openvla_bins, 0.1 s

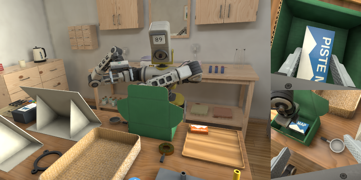R -78 -61 1077, 21 89 -40, -97 14 -20, 110. L 119 175 969, 42 89 17, -39 34 -85, 57. Base. Camera 559, -6 -94 -35

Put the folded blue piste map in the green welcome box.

128 128 128 128 128 128 255 129 133 130 128 128 128 114 128 128 128
